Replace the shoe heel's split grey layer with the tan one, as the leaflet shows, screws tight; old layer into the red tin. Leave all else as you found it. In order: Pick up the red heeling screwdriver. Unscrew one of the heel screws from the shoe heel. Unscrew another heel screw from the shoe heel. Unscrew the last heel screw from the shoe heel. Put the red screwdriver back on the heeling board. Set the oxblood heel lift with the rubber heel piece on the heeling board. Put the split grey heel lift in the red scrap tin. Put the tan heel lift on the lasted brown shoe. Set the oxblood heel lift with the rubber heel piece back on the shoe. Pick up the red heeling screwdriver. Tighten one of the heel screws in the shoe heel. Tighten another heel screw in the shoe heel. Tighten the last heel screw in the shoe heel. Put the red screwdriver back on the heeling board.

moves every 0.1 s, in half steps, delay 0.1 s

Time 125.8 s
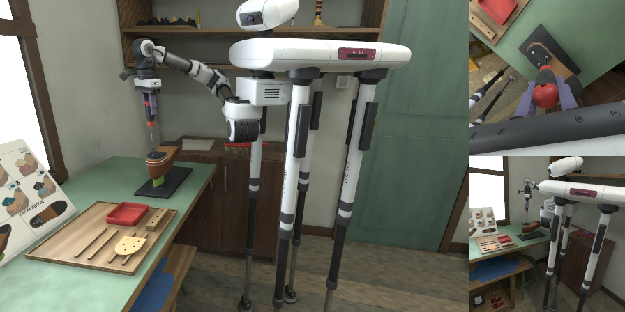C521 R418550502501600501418500557031e479523560

R494502499499376497500e492504499
R494502499500376500500e497504501
R495502498500376500500e501494498
R497502497498376499500e500500500
R495502496498376499500e496504500
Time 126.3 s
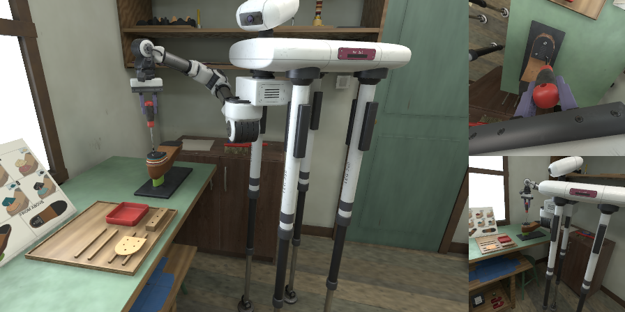C521 R417550502499600501411500455031e479523560

R497502497498376499500e496502498
R498502495500376500500e496500498
R501502494500374500500e493510501
R501500494500374500500e487516501
R500500496499384497500e488514501
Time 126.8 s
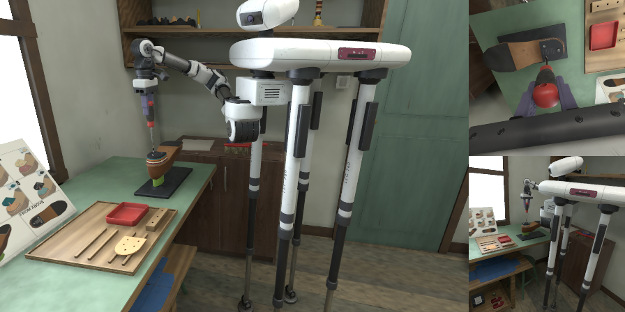C521 R417550501498600500498500400031e478524560

R501500498499424497500
R501500498500468500500
hold
hold
hold
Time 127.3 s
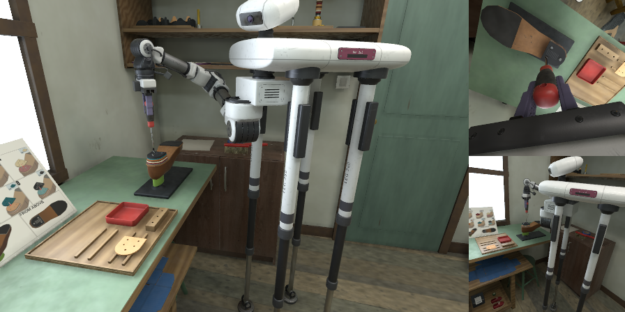C521 R417550501499600500552500414031e476527560

R500490500
R500480500500508500500
R499480502500548500500e519464491
R500492504500590500500e522468495
R502498505502616501500e516482498
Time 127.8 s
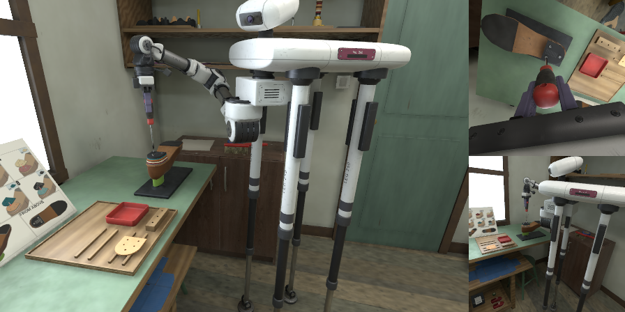C521 R416548501499600500533500405031e477523560

R503500503499620502500e504500502
R505500504500622500500e504500502
R507500503500622500500e505500502
R510500502502622501500e505500502
R513500501502622501500e507502503
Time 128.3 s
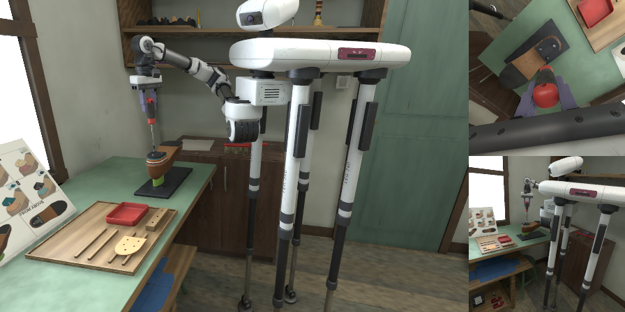C521 R418548502500600501434500425031e479521559

R513500501500622500500e507500503
R513498501500622500500e509500504
R513498499502622501500e510498502
R514500498502622501500e510500502
R515500496502622501500e507502503
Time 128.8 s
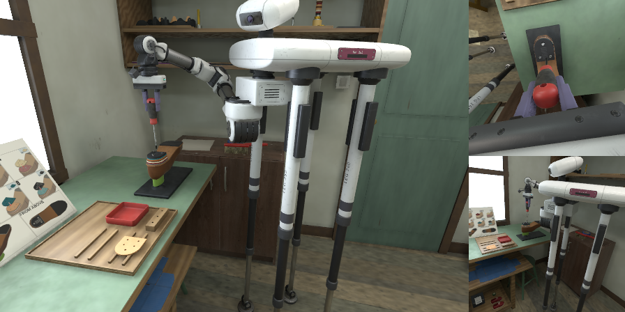C521 R421548502501600501402500521031e481521560

R515500496499622502500e506504505
R513500495500622500500e509498504
R511500494500622500500e508496501
R511500494502622501500e504500500
R510498493502622501500e501504503
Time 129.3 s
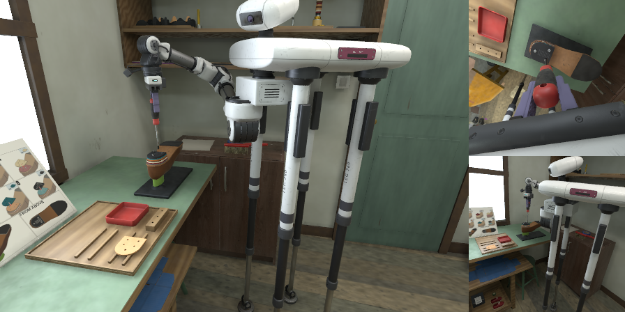C521 R424548501501600500470501595031e483521561

R510498493500622500500e499504502
R507500494500622500500e502500501
R504502495502622501500e506496501
R502502495502622501500e504496500
R500504496500622500500e502500501
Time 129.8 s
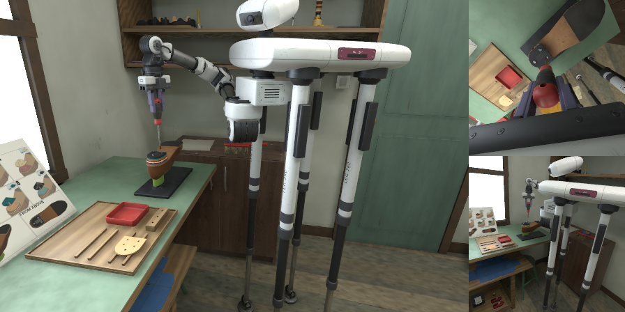C521 R426548499501600499569500573031e484521561

R499504497500618500500e497506501
R498504499500606500500e500500500
R498504499502588501500e503496499
R498504499502564501500e500500500
R498504499500540500500
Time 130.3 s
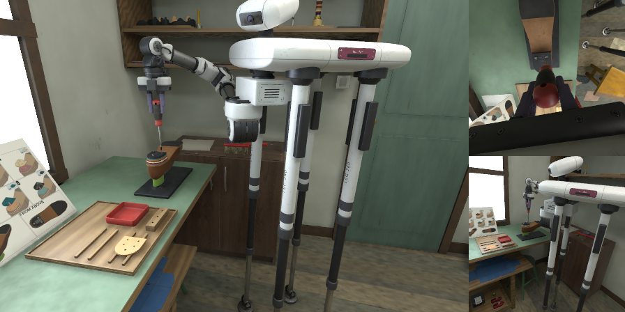C521 R426549499500600499600500491031e484521561

R498502499500520500500
hold
hold
R502504501
R503510499
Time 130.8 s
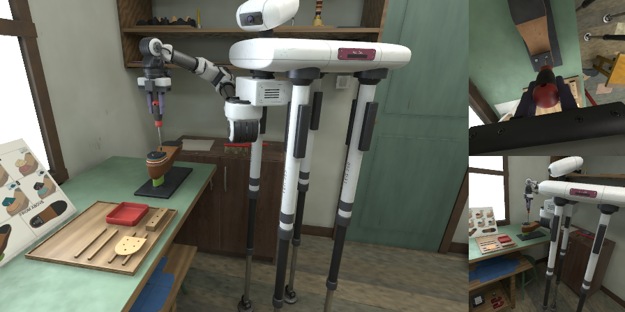C521 R426549498500600499598500478031e485520561

R503516499
R501516498498492499500
R502512501498450499500e492520508
R504506502498404499500e488524508
R504504502498378499500e491518505
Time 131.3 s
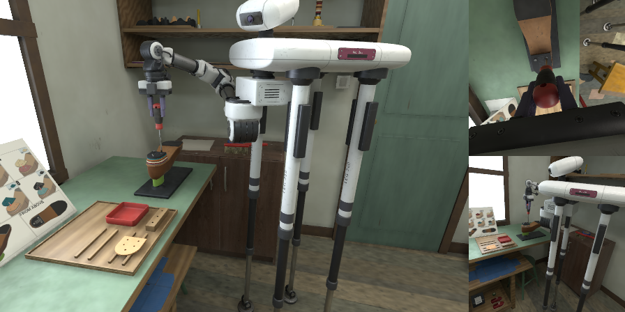C521 R426552499500600499600500499031e484522562

R504504502498372499500e497510503
R503504503498372499500e502504501
R503504503498370499500e504502502
R502504505498370499500e499506502
R500504504498378499500e502500501
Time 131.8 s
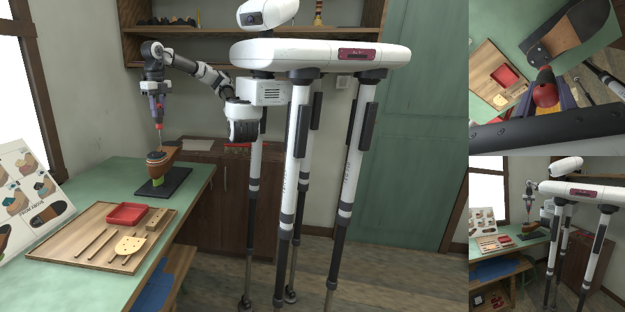C521 R427552499501600499546500589031e484525563

R499504502498420499500
R500504500500466500500e503498499
hold
hold
hold
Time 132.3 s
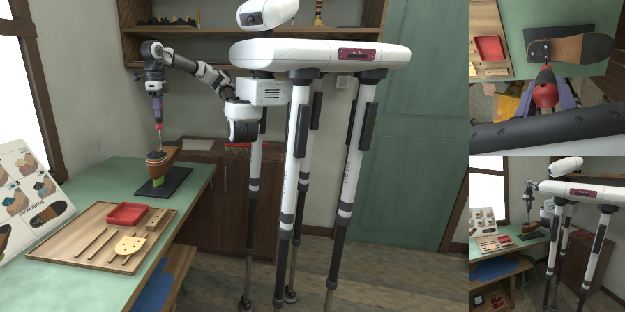C521 R427552500501600500501500600031e484524562

R499504502498452499500e502502501
R498504504498404499500e504500502
R498504505498378499500e504496500
R496504505498376499500e504496500
R495504502498376499500e496506500
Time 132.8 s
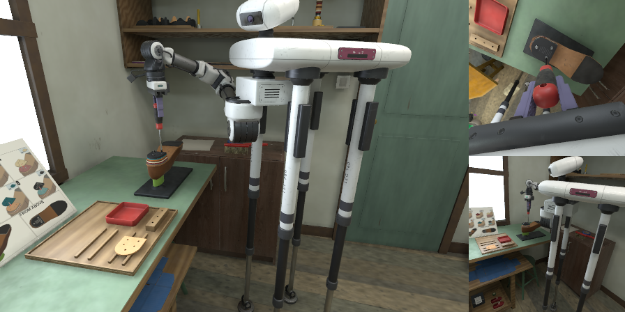C521 R427552500501600501451500587031e484524562

R495504502500374500500e493508501
R496504500500374500500e496504500
R496504500498374499500e503498499
R494504499498374499500e505494498
R494504499498374499500e497504501
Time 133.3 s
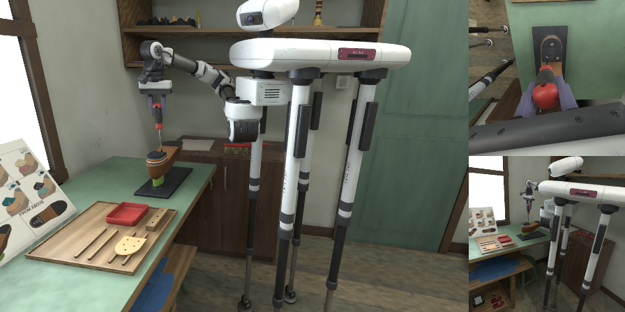C521 R426552501500600502401500487031e484524562

R495504498498376499500e495508502
R495504496500376500500e495506502
R496504494500374500500e497504501
R498504495498374499500e500500500
R498502495498374499500e495508502
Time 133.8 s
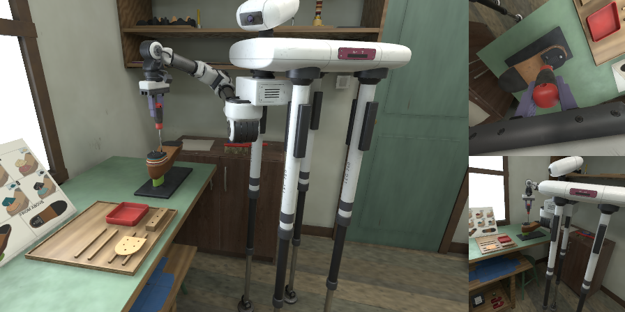C521 R425552500499600501464501407031e483524562

R500498496498390499500e500500500
R499492497500472500500
R499484502499564502500e516476494
R500486504501616503500e508486497
R501494507502626501500e502500501
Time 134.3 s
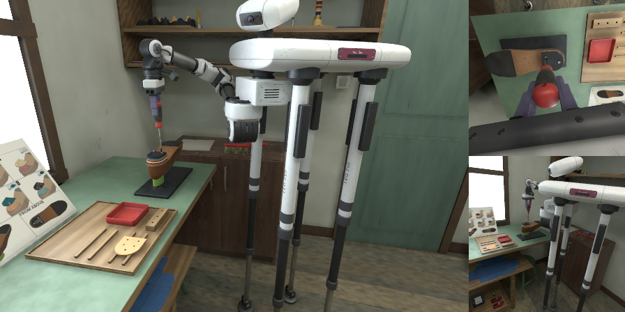C521 R425550500498600500487500401031e484521561

R502500505500628500500e500500500
R503500503500630500500e500502500
R505498502500628500500e499502502
R505500502502628501500e500502500
R504500502502628501500e502500501
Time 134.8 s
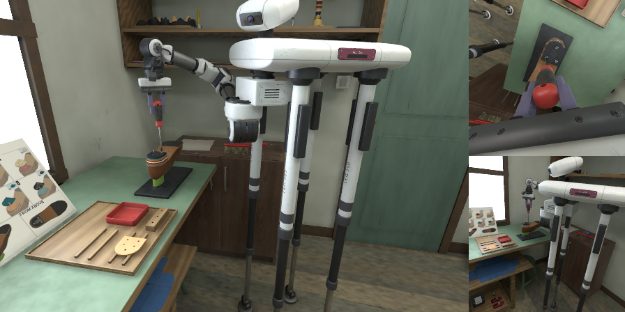C521 R426550501500600501405500468031e485521561

R504500500502630501500e502500501
R504498500499630502500e501504503
R505500498501628503500e502502501
R503500497500628500500e502500501
R504500495500628500500e498500499
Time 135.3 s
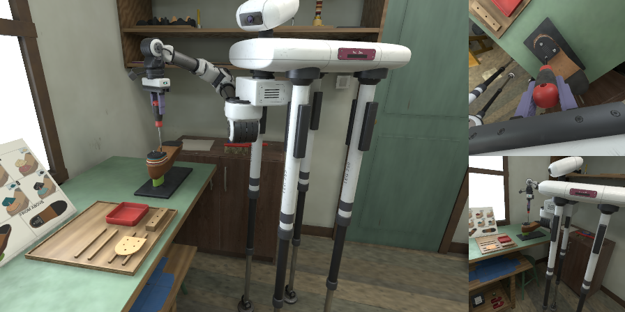C521 R427550501501600501430500571031e485522562

R502500495500628500500e498500499
R502500495502628501500e500498500
R500498496502630501500e501496498
R498500495502630501500e500498500
R498500495500628500500e498500499
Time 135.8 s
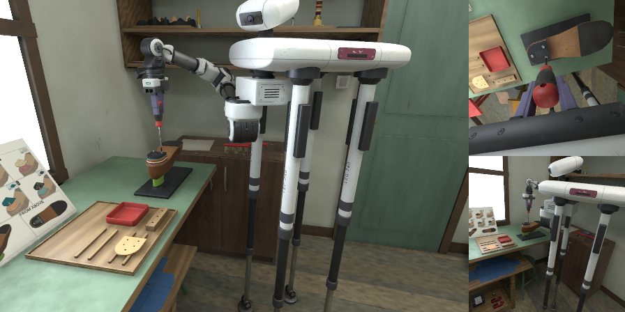C521 R427550499501600500533500594031e485521562

R497500497500628500500e498500499
R497500497500628500500e500500500
R496500498502622501500e501496498
R496498498502580501500
hold
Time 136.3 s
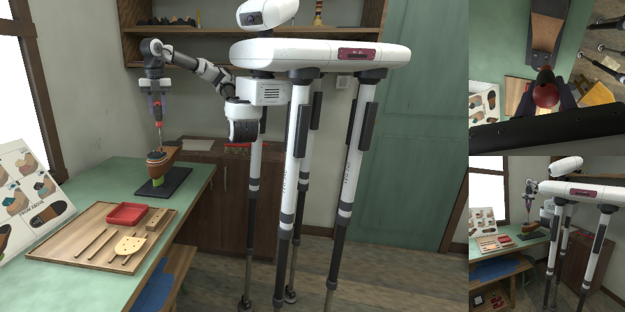C521 R426550499500600499599500516031e485521561

R500500500500506500500
R500500500
hold
R500500500
R500502500
R500508500
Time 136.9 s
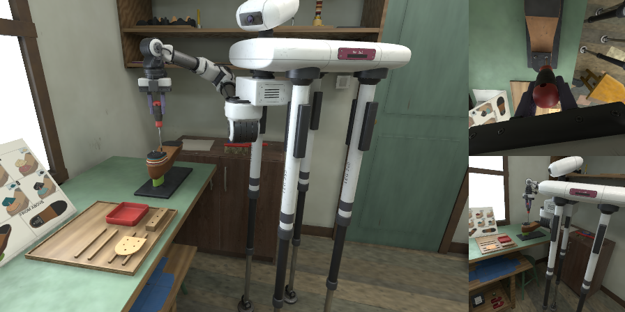C521 R426550499500600499600500509031e486520561

R500514500
R500514500500474500500e485528509
R504508502500426500500e481532509
R504504502498388499500e490524509
R503504503498374499500e498508504
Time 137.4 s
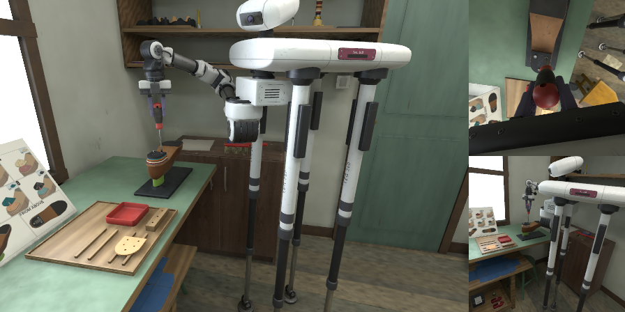C521 R427552499500600499595500530031e484524562

R503504503498370499500e501506503
R503504503498370499500e501506503
R500504504498370499500e502502501
R500504504498370499500e504500502
R498504504498370499500e504498500
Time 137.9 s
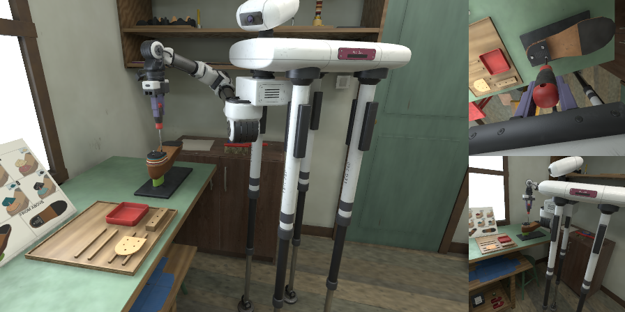C521 R427552500501600500516500599031e483525563

R498504504500370500500e504498500
R497504503498370499500e502500501
R496504505498370499500e501504503
R495504502498370499500e499504502
R493504501498370499500e500502500
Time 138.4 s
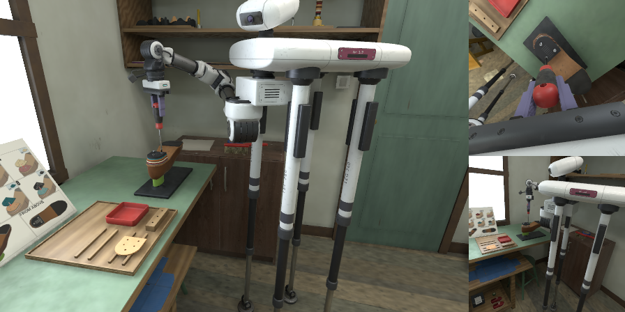C521 R427552501501600501418500557031e484524562

R494504499500370500500e500500500
R495504498498372499500e502498501
R495504498498372499500e504496500
R495504496498370499500e497506501
R495504496498370499500e495510502
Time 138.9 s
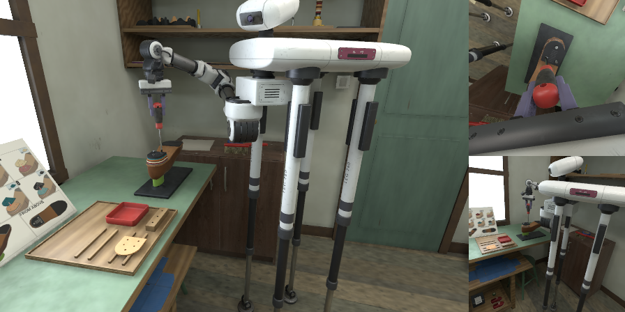C521 R425552501500600502413501452031e483523562

R498504495498370499500e497508503
R498504495498370499500e501502503
R501500494498370499500e504498502
R499496497498424499500e510486498
R500488500500518500500e516474494
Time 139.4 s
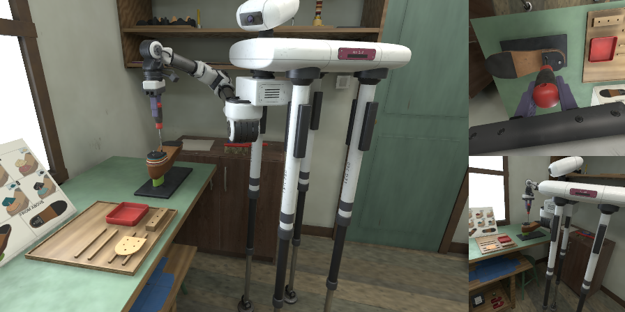C521 R425551500499600500506500400031e483524562

R499484502499596502500e509484495
R500490504501626503500e501498498
R501498507500628500500e499504502
R502500505500628500500e504496500
R505498504502628501500e507492499
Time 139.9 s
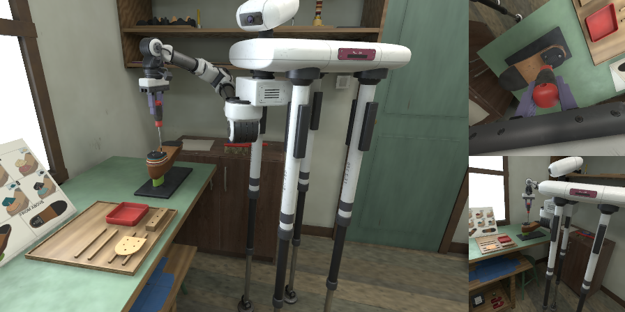C521 R425550500499600501446500416031e484522561

R505500502502628501500e505494498
R504500502500628500500e502500501
R504500500500630500500e502500501
R504498500502630501500e500500500
R505500498502628501500e502500501
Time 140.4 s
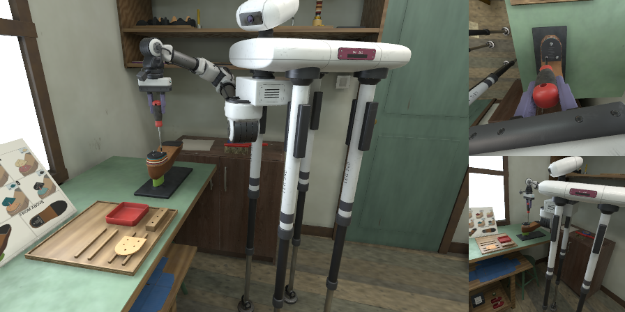C521 R426549501501600501401501512031e485521561

R504500495501628503500e499504502
R504500495499628502500e497508503
R502500496500628500500e495508502
R502500496500628500500e496504500
R500500496502630501500e498500499
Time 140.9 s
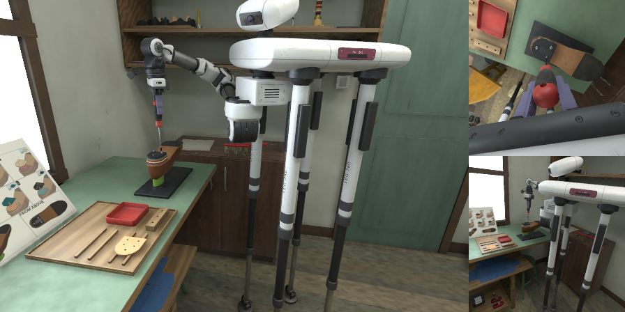C521 R427549500501600500467501594031e485522562

R500498496502630501500e500498500
R500500496500628500500e498500499
R498500495500628500500e500498500
R497500497500628500500e501498498
R495498498502630501500e499496497
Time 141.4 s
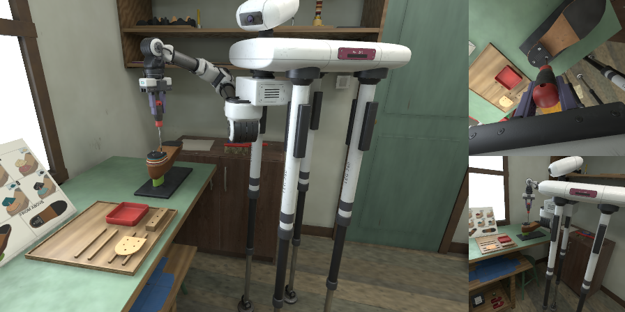C521 R427550499501600499571500571031e485521562

R496500498502602501500e501496498
R498500499500554500500
hold
R500498500500502500500
hold
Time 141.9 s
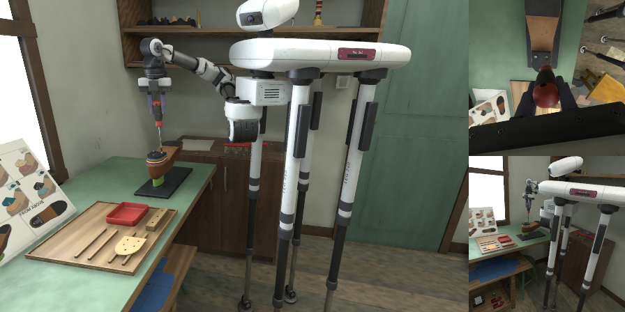C521 R426550499500600498600500510031e485521561

hold
R500502500500500500500
R499504502
R499510502
R502514501500492500500
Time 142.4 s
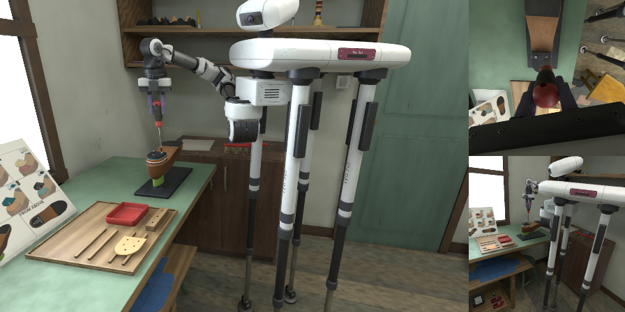C521 R426550499500600499600500510031e485520561

R503512499500452500500
R504506500500406500500e482530507
R504504502500378500500e493516506
R503504503498370499500e505500502
R502504505498370499500e505500502
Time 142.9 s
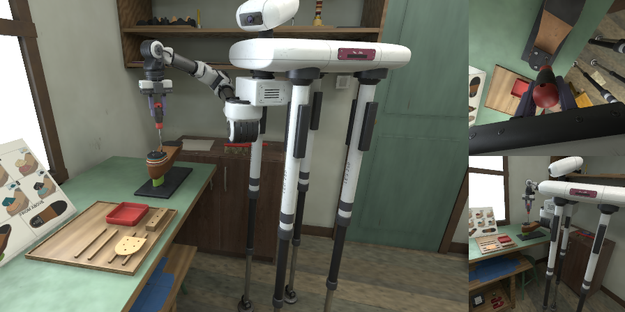C521 R427551499501600499581500559031e483525562

R500504504498370499500e505502502
R500504504498370499500e504502502
R498504504499370502500e501506503
R498504504497370501500e501506503
R496504505498370499500e501506503
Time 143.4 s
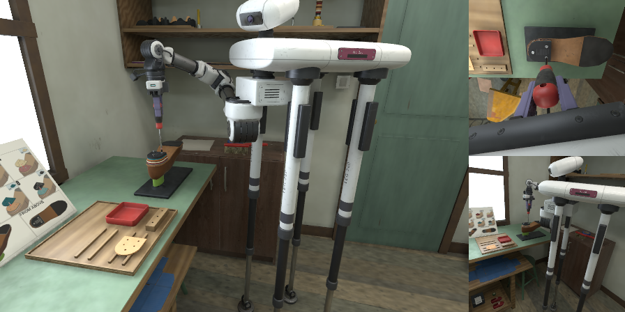C521 R427551500501600500482500598031e484524562

R494504504498370499500e502502501
R495504502498370499500e502500501
R496504500498370499500e502498501
R494504499498370499500e502498501
R495504498498370499500e500500500
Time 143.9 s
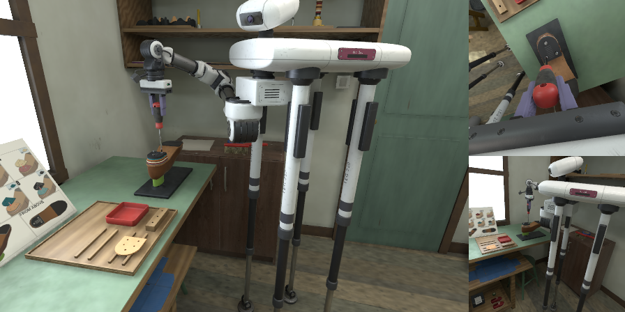C521 R426551501501600501404500527031e483524562

R495504498498370499500e500502500
R495504496498370499500e497504501
R495504496498370499500e497502501
R498504495498370499500e500500500
R498504495498370499500e503498499
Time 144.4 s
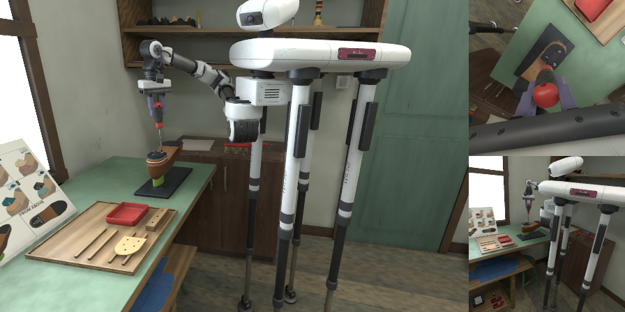C521 R425551500499600501434501425031e483524562

R498502495498370499500e497504501
R500498496499388497500e494504499
R501492498500470500500
R501484503500562500500e516474494
R500484504500616500500e511478494
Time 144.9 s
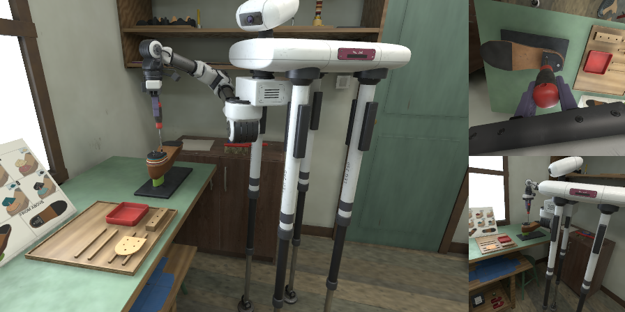C521 R425551499499600500515501401031e483523562

R500494504500628500500e503496499
R502502505502628501500e502502501
R503500503502628501500e501502503
R505498502501628503500e504502502
R504500502499628502500e504502502
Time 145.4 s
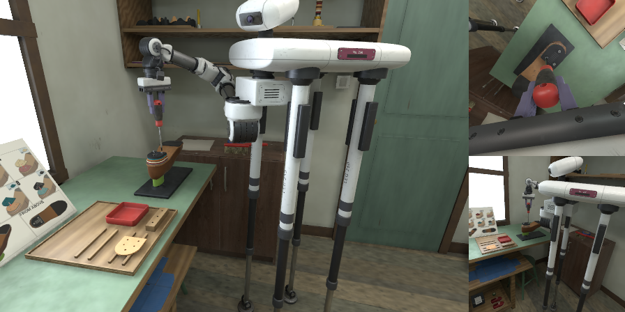C521 R425549500500600501421501439031e485521561

R504500502500628500500e504502502
R504500500500630500500e502500501
R505500498502630501500e502500501
R505500498502628501500e502500501
R503498497500628500500e500500500
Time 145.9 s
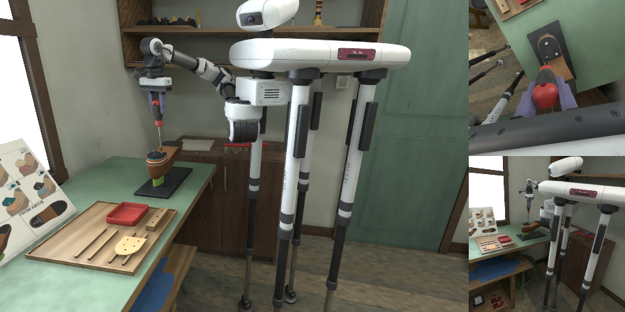C521 R427549501501600501411500545031e486521561

R503498497500628500500e502500501
R502500496502628501500e502498501
R502500495502628501500e496504500
R501500494502630501500e493506501
R498500495500630500500e496504500
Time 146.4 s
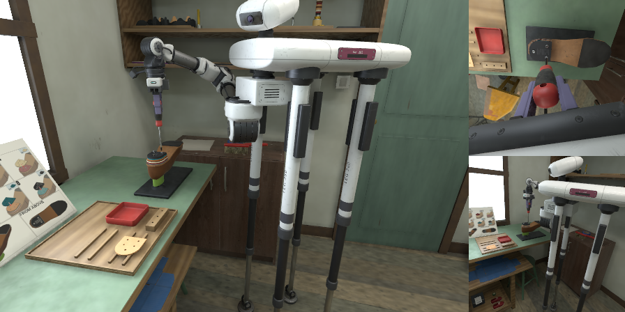C521 R427549500501600500500500600031e486521561

R497500497500630500500e498500499
R497500497502628501500e500498500
R497498497502628501500e498498499
R495500498502620501500e501494498
R496500498500580500500e503496499
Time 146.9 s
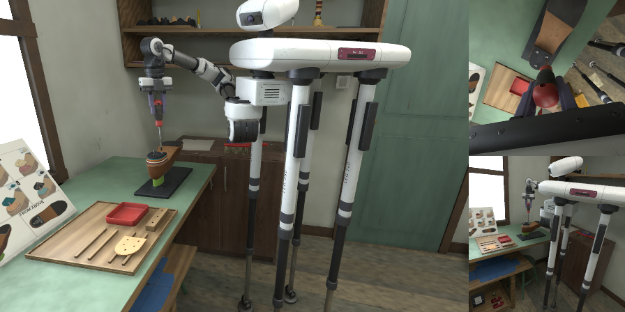C521 R427549499500600499590500543031e485521561

R498500499500534500500
hold
hold
R501500503
R501504503
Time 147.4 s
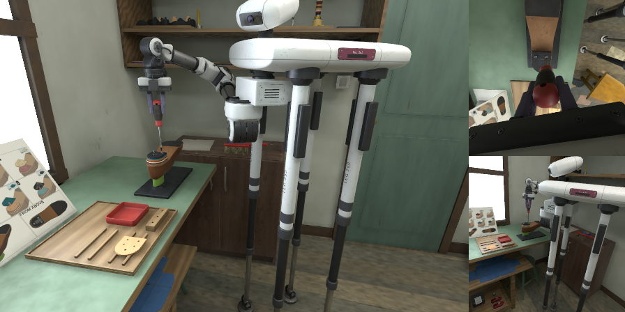C521 R426549498500600499600500509031e485520561

R502510501
R500516500500492500500
R502512501500450500500
R504506502500404500500e483530508
R503504503500376500500e493516506
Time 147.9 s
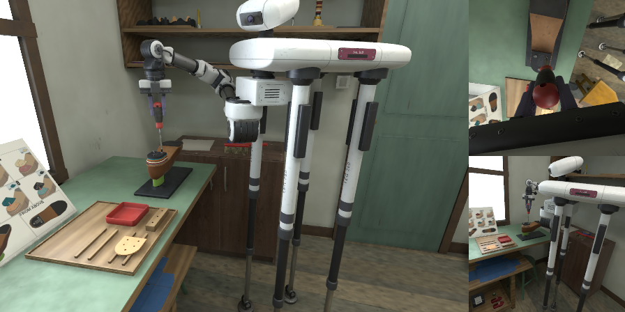C521 R427551499500600499598500521031e484523562

R503504503500372500500e504502502
R502504505500370500500e505500502
R502504505500370500500e506498501
R499504506500370500500e504500502
R498504505500370500500e501504503
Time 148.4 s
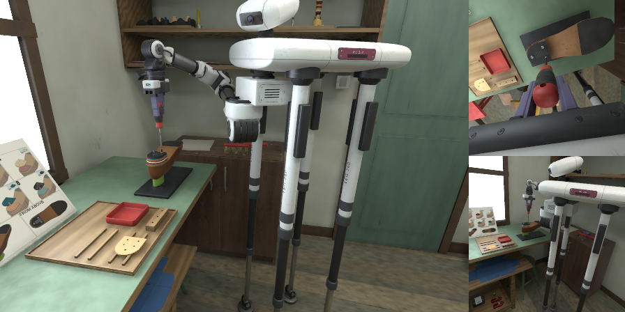C521 R427551500501600499516500599031e484525563

R498504505500370500500e499504502
R496504505500370500500e500502500
R497504503500370500500e500500500
R495504502498370499500e501498498
R495504502498370499500e503496499
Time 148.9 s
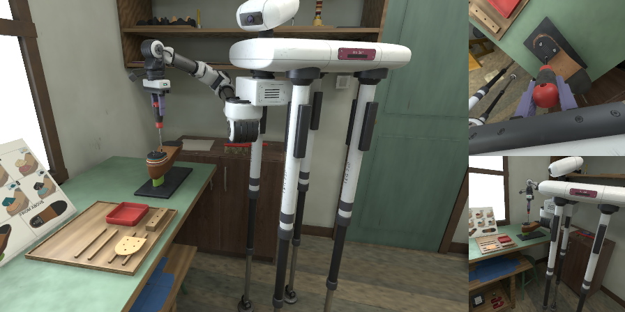C521 R427551501501600501425500566031e483525563

R493504501498370499500e501498498
R494504499500370500500e498498499
R495504498500370500500e496500498
R495504496500370500500e499502502
R495504496500370500500e498500499
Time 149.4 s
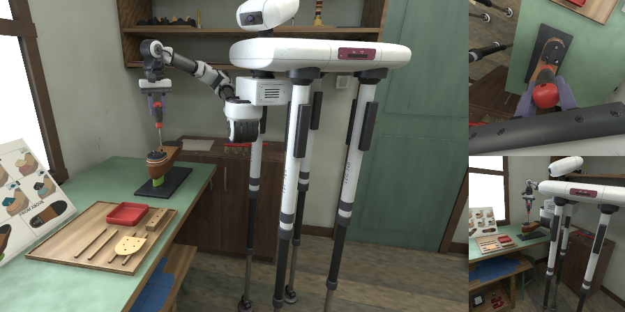C521 R426551501500600501413500451031e483524562

R497504497501370498500e500498500
R497504497499370497500e501496498
R500502496498370499500e503494497
R500498496500386500500e496504500
R501490498500468500500
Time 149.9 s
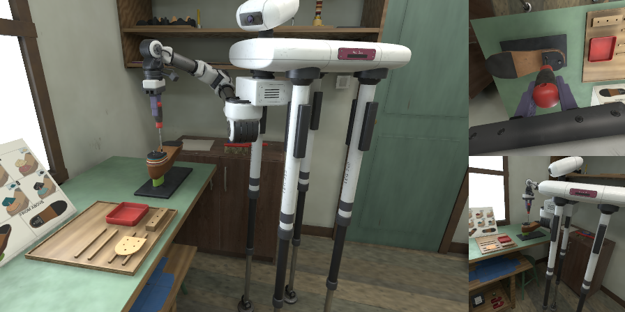C521 R425551500499600500505500400031e483524562

R499484502500562500500e510478493
R500486504502616501500e511478494
R502494505502628501500e503494499
R502500505500628500500e502502501
R502500505500628500500e504502502
